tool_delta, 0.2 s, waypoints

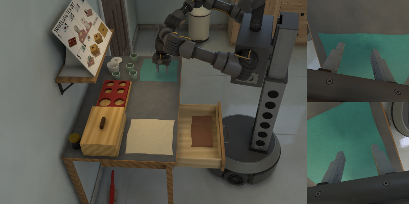R 32 1249 1774, 1 100 0, 94 0 -34, 50. L -18 1248 1630, 0 100 0, -94 0 33, 50. Base. Camera 2083, -4 68 73, 100 6 0

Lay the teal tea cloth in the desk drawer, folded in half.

R513460511501500483500 L487518511500500484500 B500500500
